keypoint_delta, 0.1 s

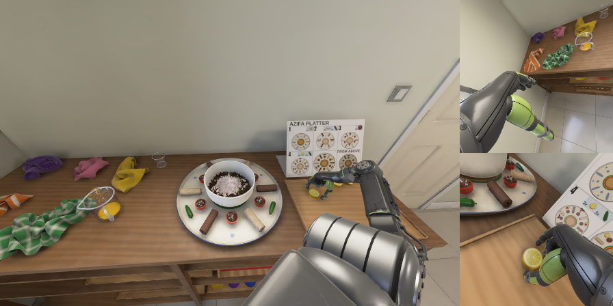R 402 582 466, -23 96 -15, -54 0 84, 40, tips 15 9 124, 15 84 126, 7 43 74, -10 40 66, -21 39 59. L -511 145 -161, 0 100 0, 64 0 -77, 96, tips 15 12 123, 21 -106 124, 4 -106 125, -13 -107 122, -28 -104 102. Base. Head -40 37. Camera 614, 0 60 80, 100 0 0

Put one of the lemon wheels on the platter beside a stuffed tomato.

R500503500498500504503500496t500500500i500500500m500500500r500500500l500500500 L500500500 B500500500
